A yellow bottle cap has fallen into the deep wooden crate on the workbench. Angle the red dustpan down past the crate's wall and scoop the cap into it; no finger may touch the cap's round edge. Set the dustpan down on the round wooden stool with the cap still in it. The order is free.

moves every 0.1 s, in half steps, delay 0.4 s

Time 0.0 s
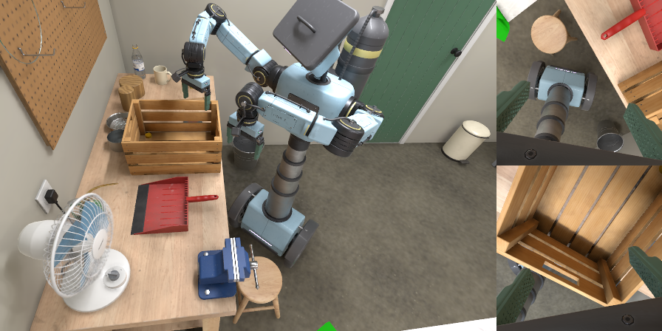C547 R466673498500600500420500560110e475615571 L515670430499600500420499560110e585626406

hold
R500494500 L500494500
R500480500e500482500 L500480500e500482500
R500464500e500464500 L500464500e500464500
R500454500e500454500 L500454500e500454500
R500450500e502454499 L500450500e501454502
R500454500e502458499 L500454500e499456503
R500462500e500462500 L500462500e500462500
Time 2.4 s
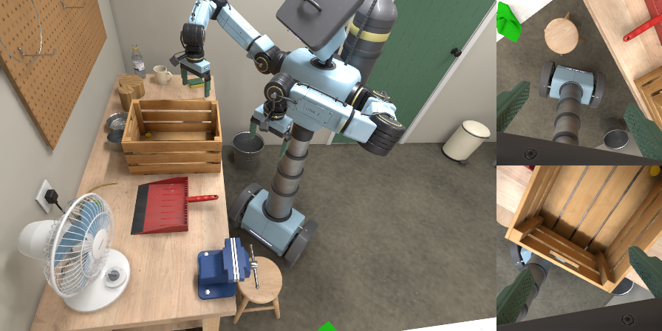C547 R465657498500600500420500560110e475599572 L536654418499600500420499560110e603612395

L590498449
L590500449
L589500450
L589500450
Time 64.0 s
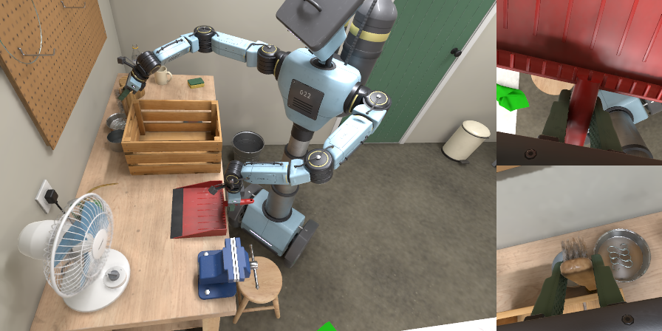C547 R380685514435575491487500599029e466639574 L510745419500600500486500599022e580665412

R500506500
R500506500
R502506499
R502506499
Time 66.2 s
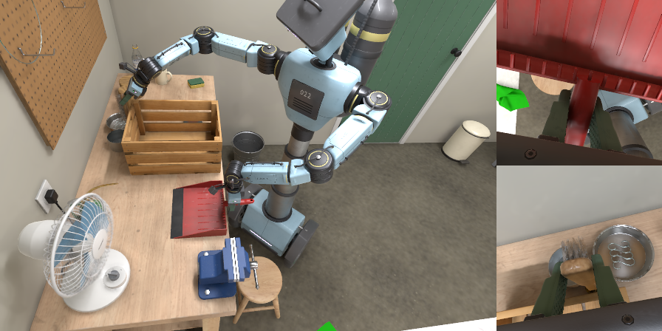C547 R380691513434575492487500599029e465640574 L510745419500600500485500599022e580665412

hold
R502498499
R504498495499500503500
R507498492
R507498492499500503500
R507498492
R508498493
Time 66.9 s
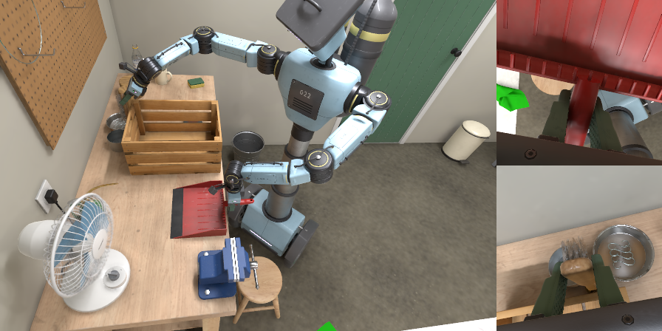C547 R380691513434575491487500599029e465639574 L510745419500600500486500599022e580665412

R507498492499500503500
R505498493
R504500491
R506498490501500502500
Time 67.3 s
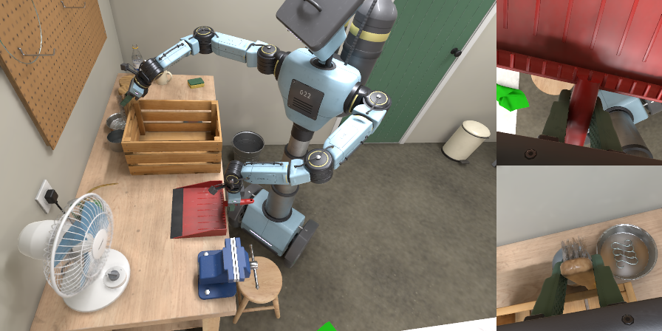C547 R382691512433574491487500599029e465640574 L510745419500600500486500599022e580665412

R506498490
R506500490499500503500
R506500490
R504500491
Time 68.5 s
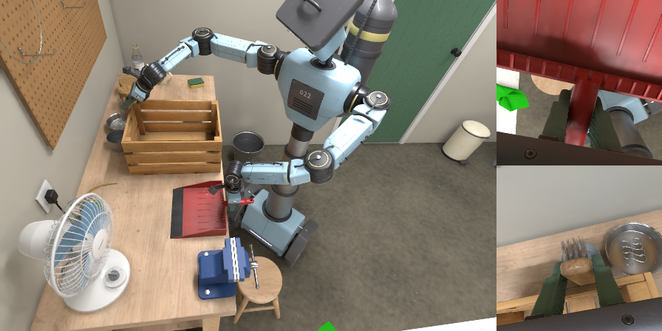C547 R384691505431572491487500599029e464640572 L510745419500600500486500599022e580665412

R501498490
R503498489
R503500489
R503500489
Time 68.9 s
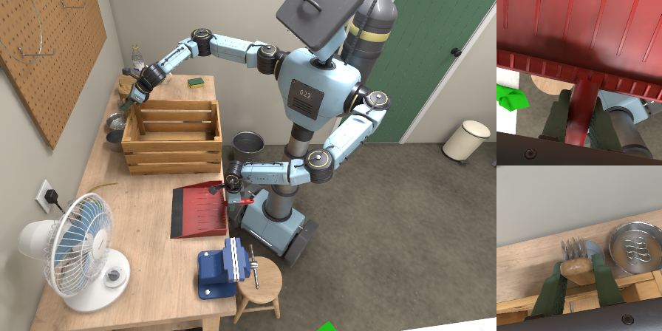C547 R385691503431572491487500599029e464641570 L510745419500600500486500599022e580665412

R501500490
R501498490
R501498490
R501500490
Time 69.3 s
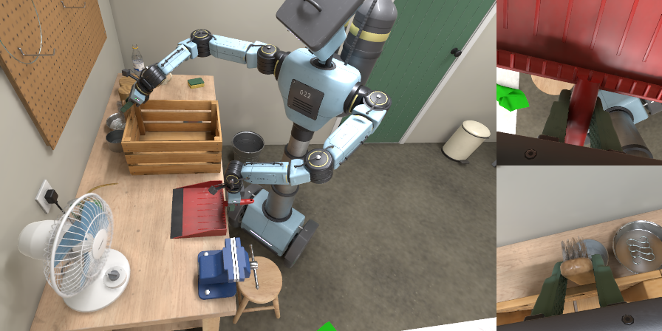C547 R385691501431572491487500599029e463641569 L510745419500600500486500599022e580665412

R500500488
R500500488
R501498490
R501498490
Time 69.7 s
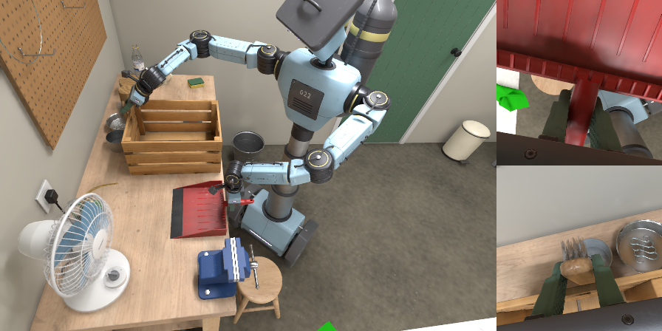C547 R385691498431572491487500599029e462641567 L510745419500600500486500599022e580665412

R502500492
R502500495
hold
hold
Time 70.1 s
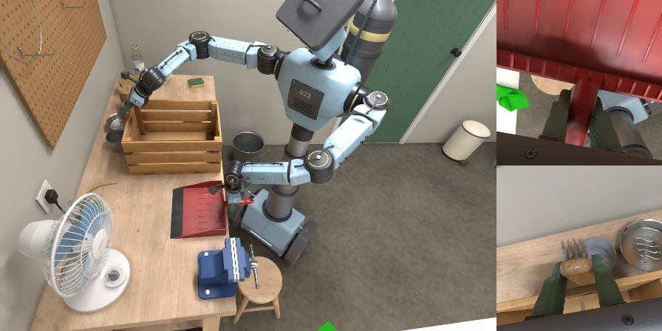C547 R386691496431572491487500599029e462642565 L510745419500600500486500599022e580665412

R501500493 L503496501
R502498483 L510494501500500504500
R501498469 L518490504498500508500
R501498458 L530488508499500510500
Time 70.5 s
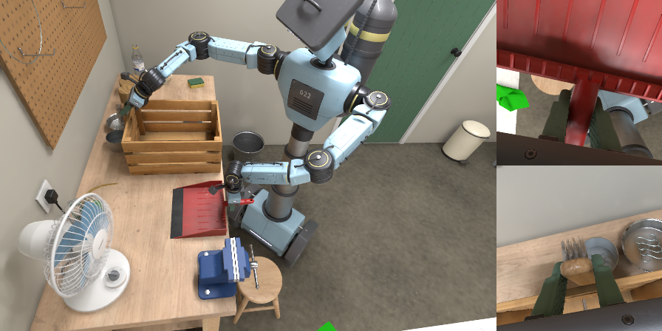C547 R386691495431572491487500599029e461642564 L510745419500600500486500599022e580665412

R502498451 L546492515500500512500
R503498448 L559498519499498510500
R503498445 L567502524499498507500
R505498444 L569506525499500507500
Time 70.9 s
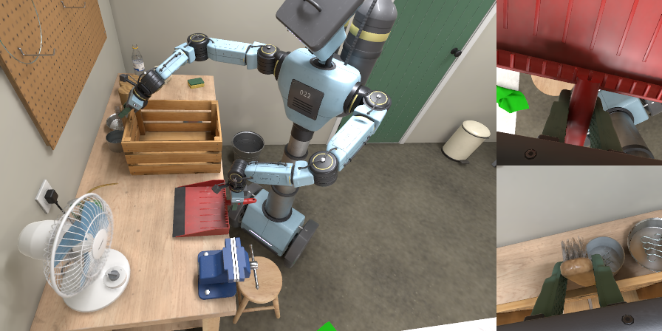C547 R386691490431572491487500599029e460643561 L513744420497600499486501599022e583664408

R507500443499498503500e494500453 L570508527500500509500e558502472
R509500442 L569510528500500509500
R509498439 L569512528499500507500
R509500439 L568516530499500507500
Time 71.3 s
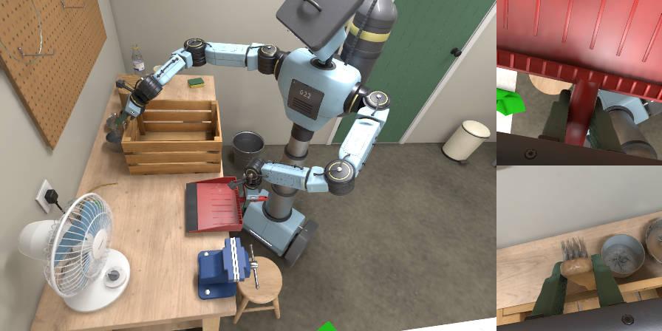C547 R386690478431572491487500599029e458644551 L527744424491600498484500599022e595664400

R509500439 L567516529499500507500
R511500443499500503500 L567516529499500507500
R514498444 L567518529499500507500e548514496
R518500446 L565518530498500505500
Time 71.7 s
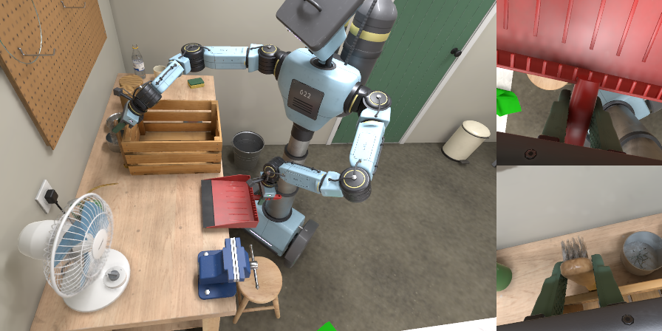C547 R388690465431571490486500599029e457645540 L542746430485599498484500599022e608666395

R522500450 L559516526498500505500
R527500455 L552518523
R529498458e506496467 L541520520
R530500464499500498500e506494474 L529520515499500503500
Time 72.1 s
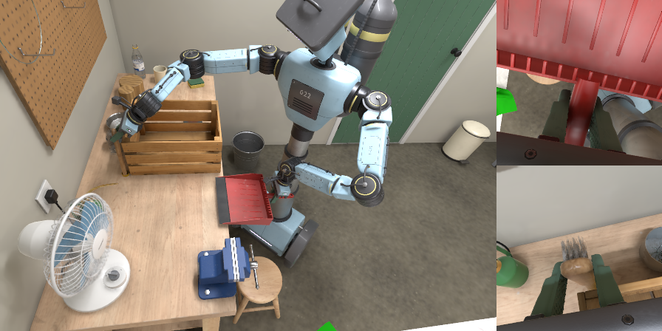C547 R391690452430571490486500599029e458646528 L557750437480598497484500599022e619669393

R534500471500500496500 L517524509
R540500477502500495500 L505524504
R542500481501500493500 L499520503
R545500482501500493500 L497512499
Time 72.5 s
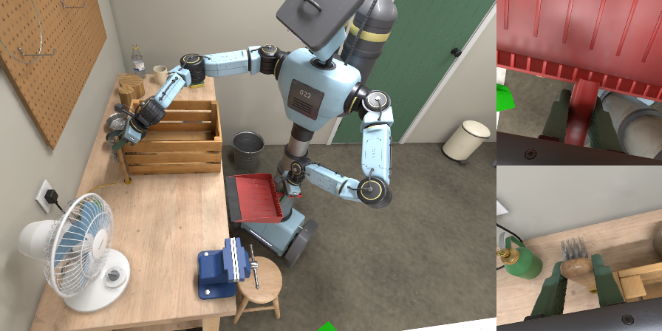C547 R396690443430571490486500599029e459646520 L567755441479598497484500599022e628674394

R550500483501500490500 L497504499
R557502484502500487500
R562504483502500487500
R565504484502500487500e503492485
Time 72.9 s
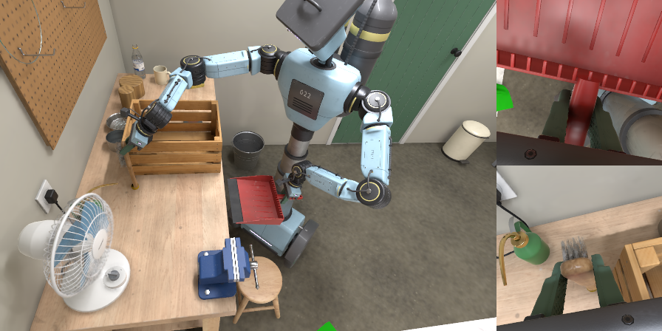C547 R405690438433574491486500599029e460646516 L569760442479598496484500599022e629677396

R567506485503500485500e505496484
R567506485503502485500e506500483
R566508486501500486500 L500500500
R565508489501500486500
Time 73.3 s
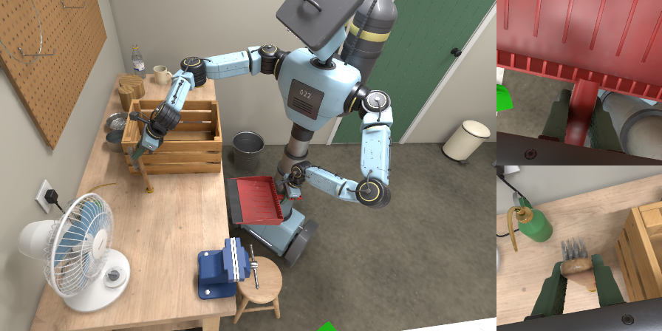C547 R418691434440579492486500599029e461647513 L569760442478598496484500599022e629677396

R568508494501500486500
R568510498502500487500
R567510501502500487500
R567510501500500488500
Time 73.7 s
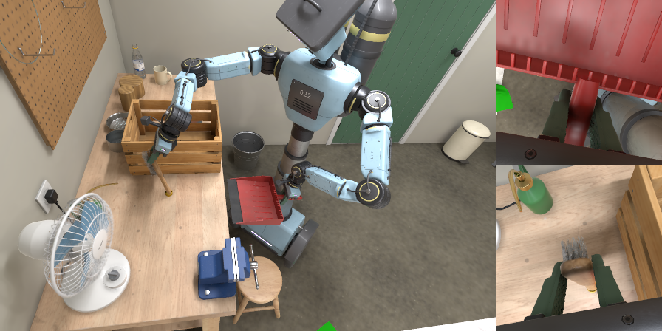C547 R433692431449586493486500599029e462646510 L569760442478598496484500599022e629677396

R563510501501500490500
R558510501501500490500
R545508502501500493500
R529506502502500495500e501496497
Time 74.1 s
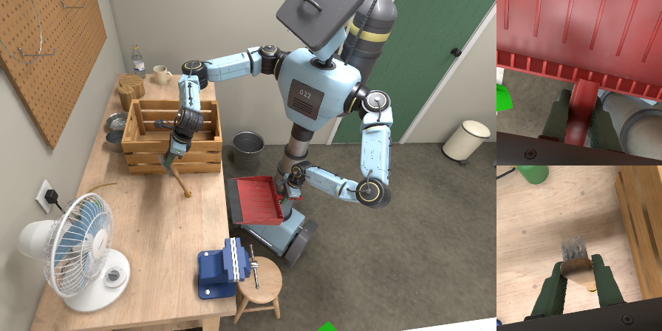C547 R448693430457590494486500599029e463648508 L569760442478598496484500599022e629677396

R514506501e501496497
hold
hold
hold
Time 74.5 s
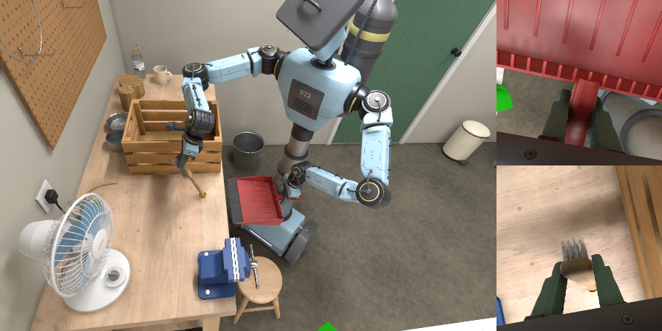C547 R459695431463593495486500599029e464649507 L569760442478598496484500599022e629677396

R503502501 L496498500
R509500500 L493496499
R515498498 L490496499
R522494499 L487496498
R530494499 L487496498
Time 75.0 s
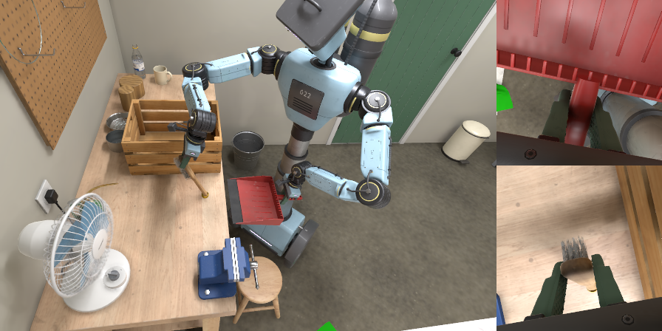C547 R460695431464593495486500599029e464649507 L569760442478598496484500599022e629677396

R534496499 L487494498
R537500500 L490496499
R535500501 L495498498
R535498501 L497498499
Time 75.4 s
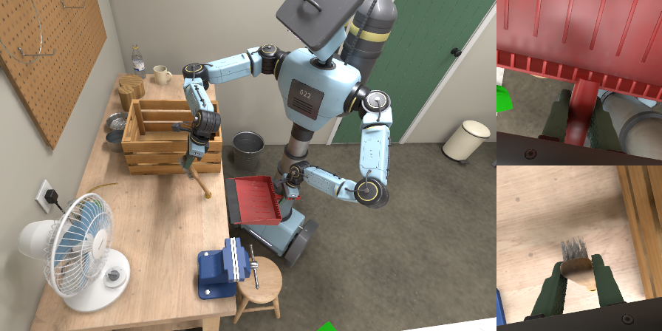C547 R465694431464593495486500599029e464649506 L566760442478598496484500599022e627677396

R534498499
R532500500
R530500499
R526500501e505494488
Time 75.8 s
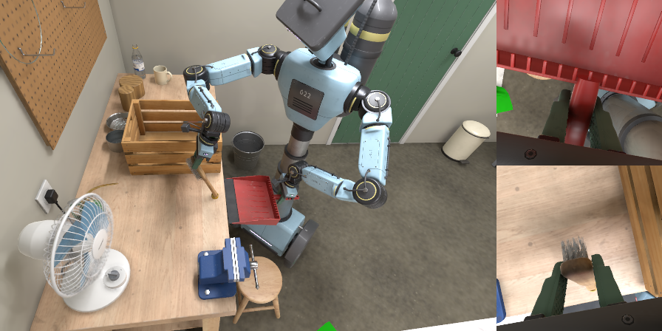C547 R472694431463593495486500599029e465650504 L565759442478598496484500599022e626677396

R523500501e503486489
R523498501e503484489
R523498501e502488492
R523500501e504494491
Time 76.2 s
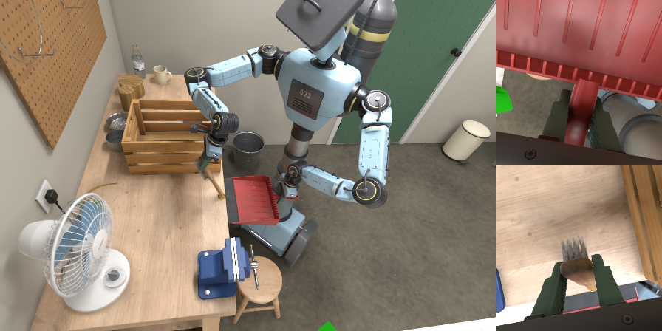C547 R479694431463593495486500599029e467651501 L565759442478598496484500599022e626677396

R523500501e506498490
R521500500e506498490
R521500500e504490491
R523502501e502484492
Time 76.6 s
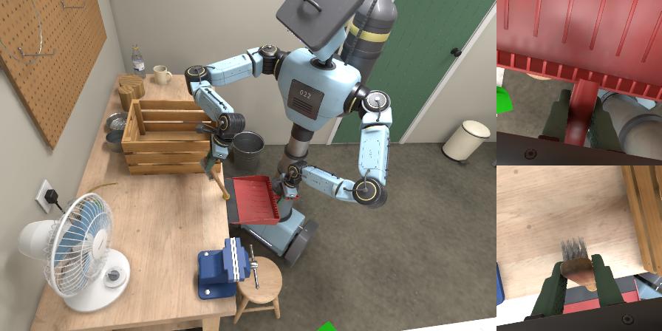C547 R484694431463593495486500599029e467648499 L565759442478598496484500599022e626677396

R523504501e504490491
R523504501e506498490
R523502501e507502489
R524502502e506496490
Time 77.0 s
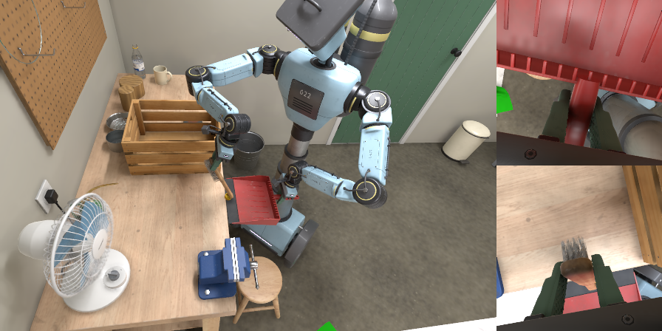C547 R489695431463593495486500599029e468647497 L565759442478598496484500599022e626677396

R526502501e508492486
R526500501e508490486
R523496501e508486486
R513484499e504478491
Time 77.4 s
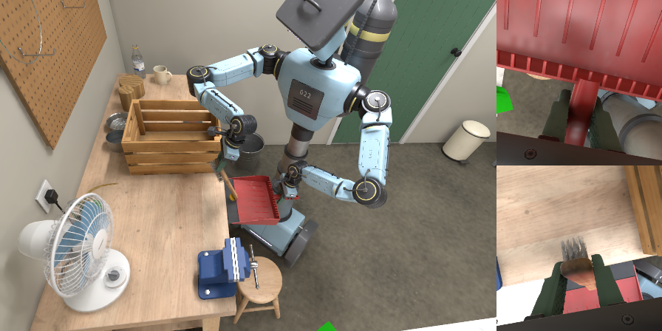C547 R494696431463593495486500599029e470646495 L565759442478598496484500599022e626677396

R506472499e502470495
R500462500e497458499 L500498500499500503500
R495458498e496460505
R495466498e498478504 L500498500
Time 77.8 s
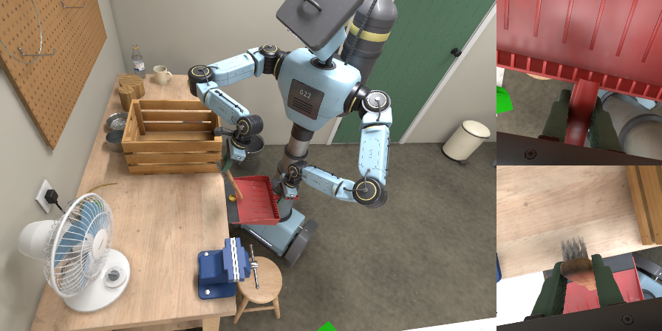C547 R499695431463593495486500599029e471643492 L565759442478598496484500599022e626677396

R495474498500502500500e498488504
R498488501e498492504
R500494500
hold
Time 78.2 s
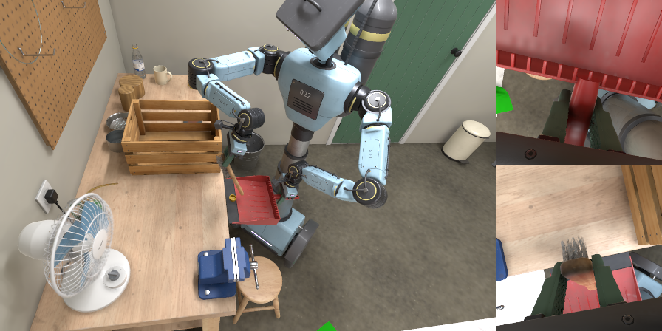C547 R499687431463593495486500599029e471636492 L565759442478598496484500599022e626677396

hold
R496486505499500498500e494478510
R488468511500500496500e490462519
R480444518501500493500e484458532
